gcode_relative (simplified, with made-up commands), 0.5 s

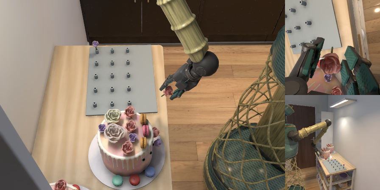R 467 -298 155, 25 -42 -87, -35 80 -49, 43. Camera 1009 277 1169, -34 -49 -80, -82 58 0

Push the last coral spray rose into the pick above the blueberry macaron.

G91 G1 X53.2 Y104.4 Z6.2 A-7.3 B-9.6 C-0.2 S43.0
